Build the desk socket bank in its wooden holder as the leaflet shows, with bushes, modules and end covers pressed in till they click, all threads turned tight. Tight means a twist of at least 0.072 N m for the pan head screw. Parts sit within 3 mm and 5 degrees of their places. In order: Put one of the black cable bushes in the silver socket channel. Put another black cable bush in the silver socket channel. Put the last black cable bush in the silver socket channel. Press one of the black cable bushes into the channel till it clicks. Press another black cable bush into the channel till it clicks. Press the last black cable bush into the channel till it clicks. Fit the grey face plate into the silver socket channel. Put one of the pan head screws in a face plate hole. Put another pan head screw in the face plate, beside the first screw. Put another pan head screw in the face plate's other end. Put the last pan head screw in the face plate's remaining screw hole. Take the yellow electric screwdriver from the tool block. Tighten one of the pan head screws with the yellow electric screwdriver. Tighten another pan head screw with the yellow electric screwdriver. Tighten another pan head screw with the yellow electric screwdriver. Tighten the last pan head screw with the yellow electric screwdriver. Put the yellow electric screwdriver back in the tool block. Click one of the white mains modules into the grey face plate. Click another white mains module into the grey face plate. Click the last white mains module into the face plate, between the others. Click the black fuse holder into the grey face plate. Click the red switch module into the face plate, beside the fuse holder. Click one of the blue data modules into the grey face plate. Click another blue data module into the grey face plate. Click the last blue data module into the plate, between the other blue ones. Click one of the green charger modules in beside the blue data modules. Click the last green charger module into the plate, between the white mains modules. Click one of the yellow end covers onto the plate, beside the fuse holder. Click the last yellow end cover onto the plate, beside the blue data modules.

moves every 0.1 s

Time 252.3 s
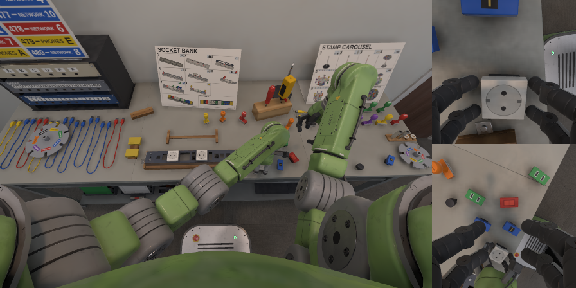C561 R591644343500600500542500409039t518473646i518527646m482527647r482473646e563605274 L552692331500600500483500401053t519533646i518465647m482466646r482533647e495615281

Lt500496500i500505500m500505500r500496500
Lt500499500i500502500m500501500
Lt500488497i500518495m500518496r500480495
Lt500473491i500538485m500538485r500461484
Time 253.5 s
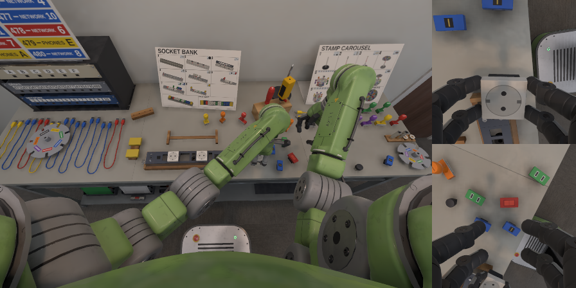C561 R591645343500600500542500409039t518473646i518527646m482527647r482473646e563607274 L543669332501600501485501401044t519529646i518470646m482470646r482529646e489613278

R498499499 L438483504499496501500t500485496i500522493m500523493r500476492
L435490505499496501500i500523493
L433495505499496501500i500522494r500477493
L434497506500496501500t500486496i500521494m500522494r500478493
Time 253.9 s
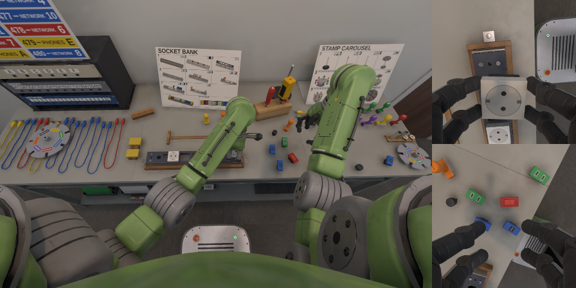C561 R591645343500600500542500409039t518473646i518527646m482527647r482473646e564607274 L518665334501600500491500400044t519529646i518470646m482470646r482529646e475616273

L434499506500496501500
L435501505500496501500t500487497i500520495m500521495r500479494
L434503505499496501500e477508489
L434505505499496501500e480509491
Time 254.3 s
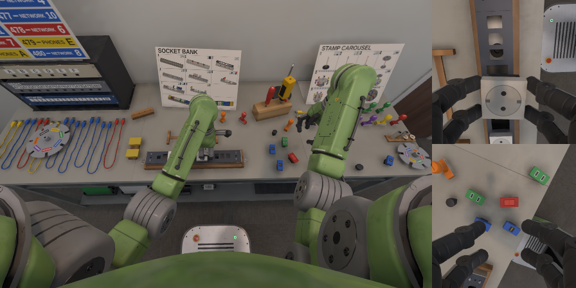C561 R591645343500600500542500409039t518473646i518527646m482527647r482473646e564606275 L491666337502600500496500400044t519529646i518470646m482470646r482529646e463618267

Re500500501 L435510505500496501500m500520494e482511492
L441515505500496501500t500488497i500518495m500519494r500480494
L454522503500497501500t500489497i500517496m500518495r500482495
L469524501500498502500m500517495
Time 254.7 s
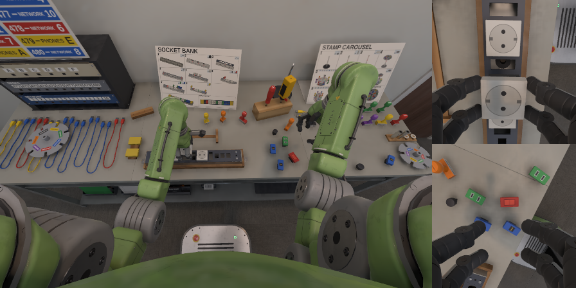C561 R591644343500600500542500409039t518473646i518527646m482527647r482473646e564605275 L470672339501600500501500400044t519529646i518470646m482470646r482529646e457621264

L485517500
Lm500518495r500481495
L499500499501499500500i500518495m500519495
hold
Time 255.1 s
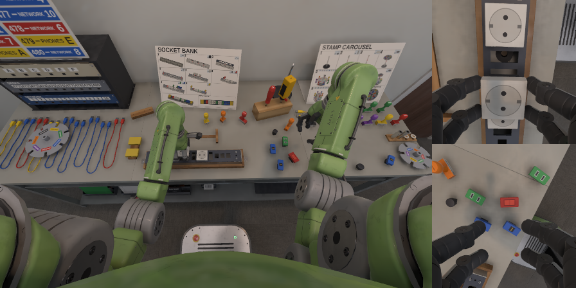C561 R591644343500600500542500409039t518473646i518527646m482527647r482473646e564605274 L468675339500600500502500400044t519529646i518470646m482470646r482529646e456623263

L499499499
L499501499
L499508499
L500514499
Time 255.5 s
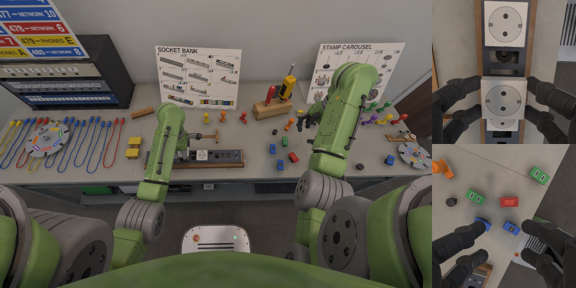C561 R591644343500600500542500409039t518473646i518527646m482527647r482473646e564605275 L468677339500600500502500400044t519529646i518470646m482470646r482529646e456624263

L500511499
hold
hold
hold
L500500499
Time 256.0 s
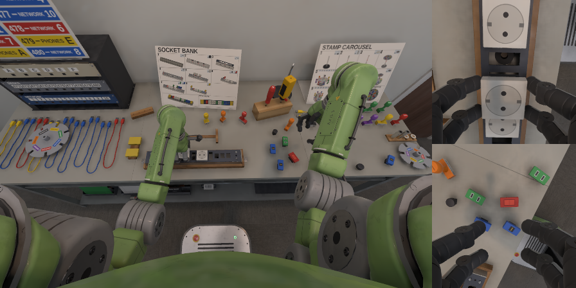C561 R591644343500600500542500409039t518473646i518527646m482527647r482473646e564605275 L468679339500600500502500400044t519529646i518470646m482470646r482529646e456625263

L500502499
L500504499
L499506499
L499507499
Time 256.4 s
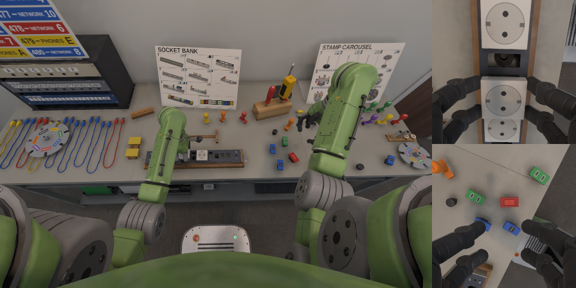C561 R591644343500600500542500409039t518473646i518527646m482527647r482473646e564605275 L468682339500600500502500400044t519529646i518470646m482470646r482529646e456626263

L499506499
hold
L500501499
hold
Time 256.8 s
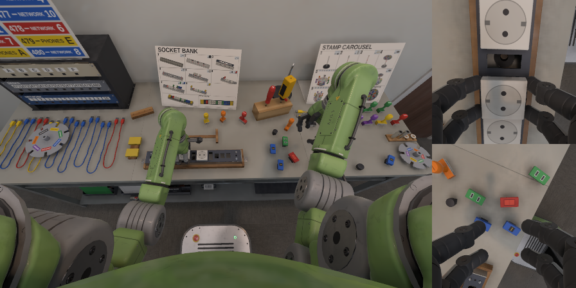C561 R591644343500600500542500409039t518473646i518527646m482527647r482473646e564605275 L468683339500600500502500400044t519529646i518470646m482470646r482529646e456626263

hold
Lt500491498i500514497m500515496r500485496
Lt500497499i500505499m500505499r500495499
Lt500501500i500499500m500499500r500501500
Lt500501500i500499500m500499500r500501500
Lt500502500i500498500m500498500r500501500
Lt500502500i500498500m500498500r500502500
Lt500505500i500495500m500495500r500507500
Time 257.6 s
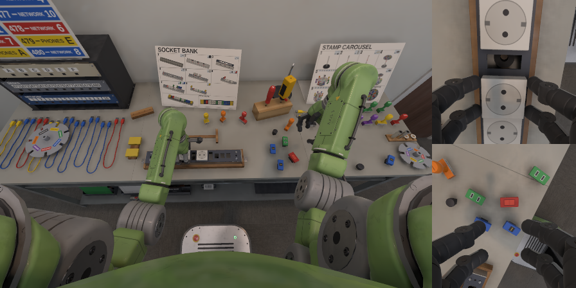C561 R591644343500600500542500409039t518473646i518527646m482527647r482473646e564605275 L468683339500600500502500400050t519532646i518467646m482467646r482532646e456626263

Lt500505500m500495500
hold
Li500498500
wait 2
L499498499t500501500
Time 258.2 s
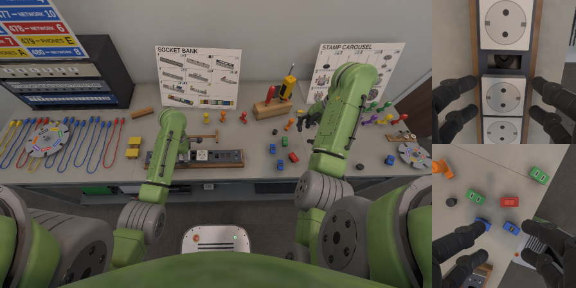C561 R591644343500600500542500409039t518473646i518527646m482527647r482473646e564605275 L468683339500600500502500400059t519537646i518462646m482462646r482538646e456626263

L499489499
L499482500
L499484508502500501500
L499492515504500501500
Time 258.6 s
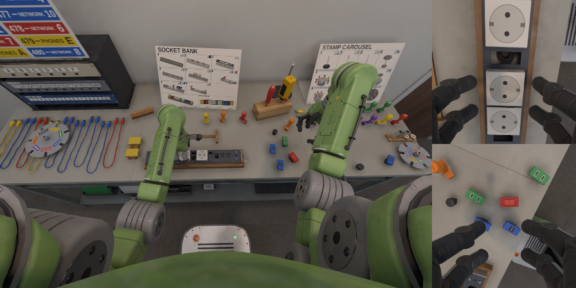C561 R591644343500600500542500409039t518473646i518527646m482527647r482473646e564605275 L467678340500600501502501400060t519538646i518462646m482462646r482538646e456624264

L499498520506500500500
L499503519506500500500
L499504512
L499505503
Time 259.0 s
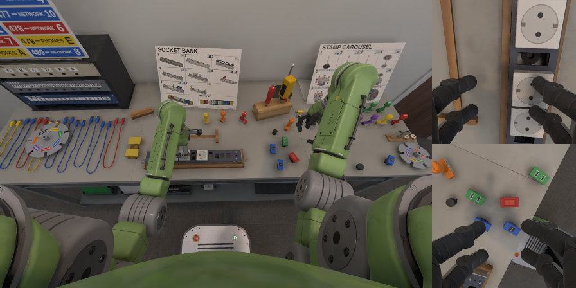C561 R591644343500600500542500409039t518473646i518527646m482527647r482473646e564605274 L467679348500600508502508400060t519538646i518462646m482462646r482538646e457625267

L499508499
L500512498
L500514499
L500519498t499500501
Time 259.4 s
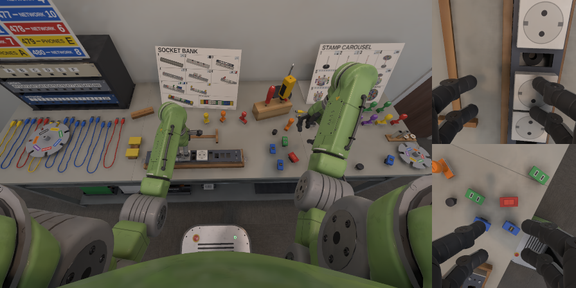C561 R591644343500600500542500409039t518473646i518527646m482527647r482473646e564605275 L467681349499600508502508400060t519538646i518462646m482462646r482538645e457626268

L500519498
L500519498r500499502
hold
Lt500500502r500500503
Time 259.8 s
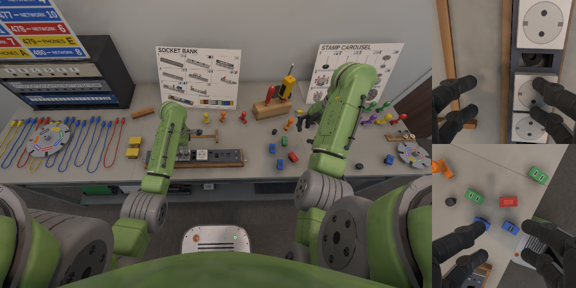C560 R591644343500600500542500409039t518473646i518527646m482527647r482473646e563606276 L467681350500600506502506400060t518538645i518462646m482462646r482538645e456626271

R498502504500499500500m500499500r500501500 L500516498t500498501i500503500m500503500r500497502
R493510513500496500500r500500501 L500507498t500492501i500505500m500505500r500491501
R487521525500492500500r500500501 L499496497t500495500r500495501
R482531535500488500500r500499500 L497480497502499500500t500495500i500505500m500505500r500496501
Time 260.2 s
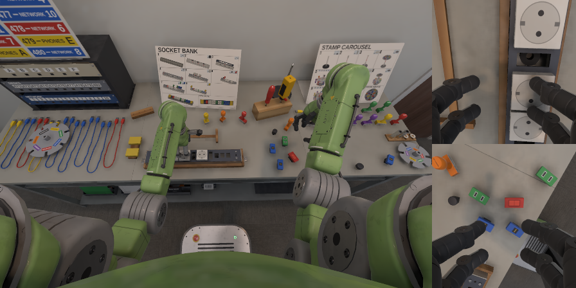C561 R589648348500600500547500412039t518473646i518527646m482527647r482473647e564608279 L467680348500600506502506400052t519533646i518466646m482466646r482534646e457625269

R479536540500485500500r500500499e499509514 L493466494500498500500t500495500i500505500m500505500r500496500e498492497
R478539540501484500500m500501500 L487466486497497500500r500495500
R478541538502484500500 L483476480494496500500t500493499i500512498m500511498r500488498
R480546533502484500500 L487487484t500477492i500534487m500533487r500466487
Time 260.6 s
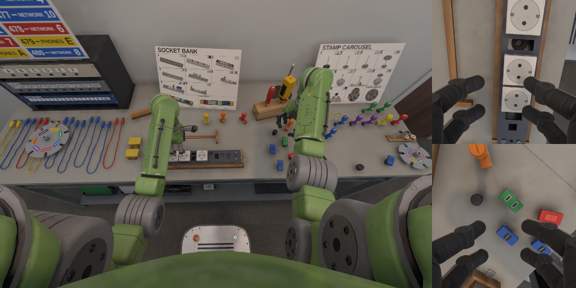C561 R580665363500600498565499424039t518473646i518527646m482527647r482473646e563611290 L463669343500600502506502400039t519528646i518473646m482472646r482528646e455622266

R484548527502485500500 L494495493t500501501i500499501m500499501r500501501
R490544519502488500500
R493536511502490500500
R497521504 Li500492501
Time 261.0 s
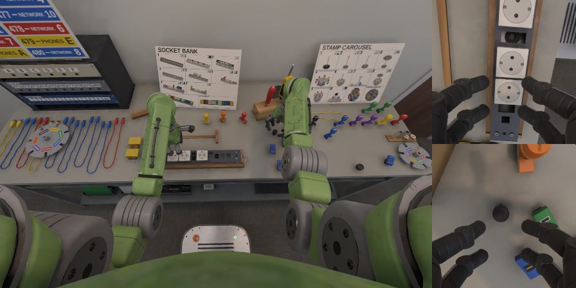C561 R576683372500600498578499437039t518473646i518527646m482527647r482473646e562615297 L461668341500600500507500400038t519527647i518474647m482474646r482526647e455621265

Lt500501500
hold
hold
hold
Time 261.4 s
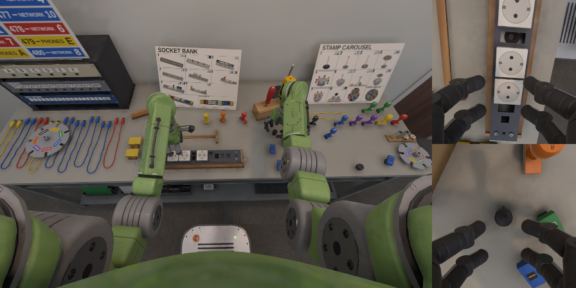C561 R576685373500600500578500438039t518473646i518527646m482527647r482473646e562616297 L461668341500600500507500400041t519528647i518471646m482472647r482528647e455621266

hold
R500501500 L500501500
R501501500
hold
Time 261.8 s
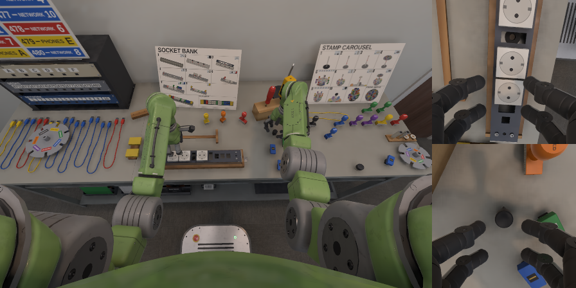C561 R576686373500600500578500438039t518473646i518527646m482527647r482473646e562616297 L461668341499600500507500400041t519528647i518471646m482472647r482528647e455621266

hold
hold
R498504501500509500500
R497510502500518500500
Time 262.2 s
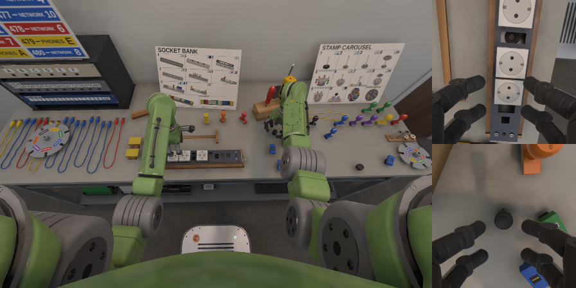C561 R576687373500600500573500432039t518473646i518527646m482527647r482473646e562616298 L461668341499600500507500400041t519528647i518471646m482472647r482528647e455621266

R497514501501518500500
R499514500501512499500
R499509499500506499500
R499503499500502500500e500504502 Le500499501
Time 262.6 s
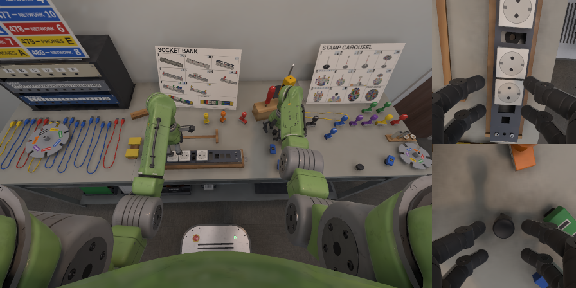C561 R575692374500600500562500421039t518473646i518527646m482527647r482473646e561617298 L461668341499600500507500400041t519528647i518471646m482472647r482528647e455621266

hold
L500500499
hold
R500499499
R500498499
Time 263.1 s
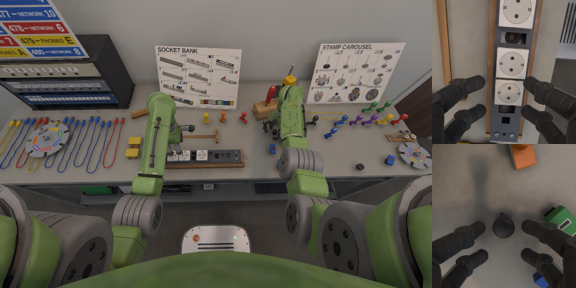C561 R575691374500600500562500421039t518473646i518527646m482527647r482473646e562618298 L461668341499600500507500400041t519528647i518471646m482472647r482528647e455620266

hold
hold
hold
Rt500504500i500496500m500495500r500504500 L492493512500497499500
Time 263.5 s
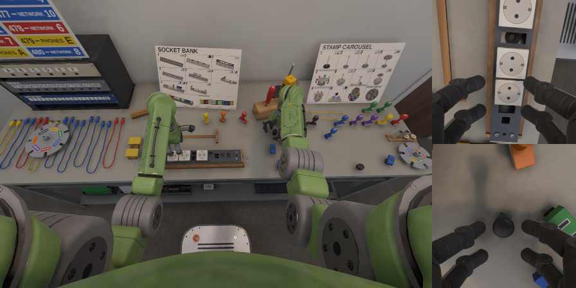C561 R575691374500600500562500421038t518473646i518527646m482527647r482473646e562618298 L461668342500600500507500400041t519528647i518471646m482472647r482528647e455620266

L484487527500494499500
Rt500504500i500496500m500495500r500504500 L477482540500492500500
Rt500504500i500496500m500495500r500504500 L472480545500491501500
Rt500504500i500496500m500495500r500504500 L468475545501491500500
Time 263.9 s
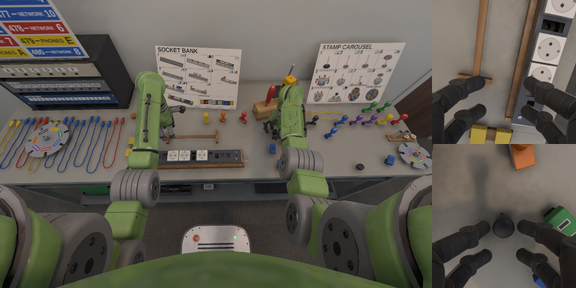C561 R575691374500600500562500421027t518479646i518522646m482521647r482478646e562618298 L451660359500600499519499402041t519528647i518471646m482472647r482528647e453614281

Rt500504500i500496500m500495500r500504500 L465471540501491500500
Rt500504500i500496500m500495500r500504500e500498502 L459467527501490500500e483478532
Rt500504500i500496500m500495500r500504500 L454463513501490501500
Rt500504500i500496500m500495500r500504500 L452461500501490501500
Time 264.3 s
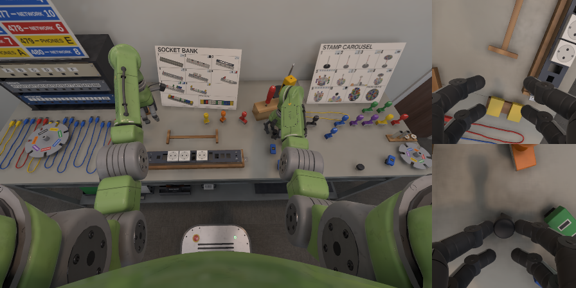C561 R575691373500600500562500421020t518483647i518519647m482515647r482483646e562618297 L434647369500600499532499405041t519528647i518471646m482471647r482528647e446604294

Rt500499500i500501500m500495500r500504500 L453460493501491501500
Rm500495500r500504501e500500502 L454459489501491500500e480467500
Rm500495500r500504501e500501502 L455459488500490500500e481462499
Rm500494500r500505500 L457458487500490500500
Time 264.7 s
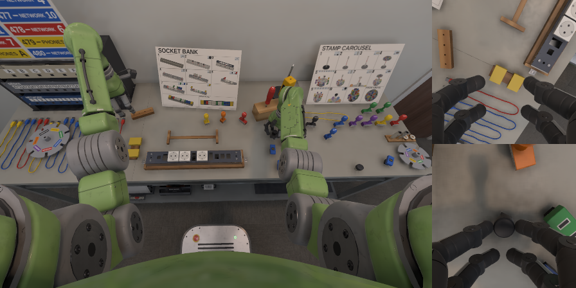C561 R575693374500600500562500421023t518481647i518520647m482509647r482488647e562620298 L415631365501600500545500411041t519528647i518471646m482471647r482528647e438592294

Rm500494500r500506500 L460460487499491501500
Rr500506500 L466465489499493501500
R500496499r500506500 L474472491500494500500
R500480499t500503499i500495499m500495498r500505498 L486484494
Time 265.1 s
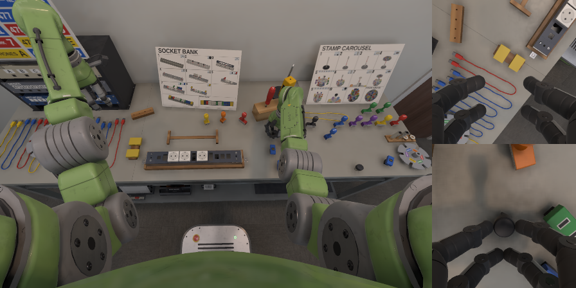C561 R575692373500600500562500421022t518482647i518520647m482506648r482492648e562620298 L402618361501600500554500416041t519528647i518471646m482471647r482528647e432580293

R499461498500499500500t500507498i500490497m500489495r500509495
R493447497500495500500t500504500i500496500m500498499r500503499
R483444494500489500500t500503501i500497501
R464457489500479500500t500502501i500498501
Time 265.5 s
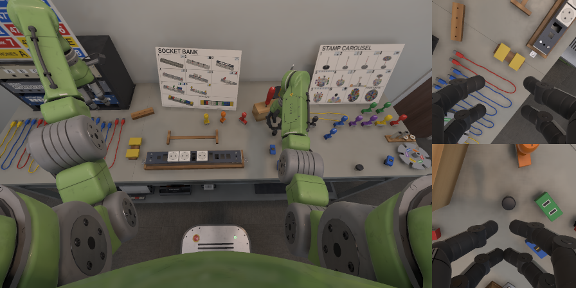C561 R570671372500600502570501428011t518487646i518514646m482506647r482493648e560616295 L402618361500600500554500416041t519528647i518471646m482471647r482528647e431579293

R445474484499470500500t500504500i500496500
R435487481498465500500t500505500i500496500
R433492481499464500500t500504500i500496500
R432495481499464500500t500504500i500496500
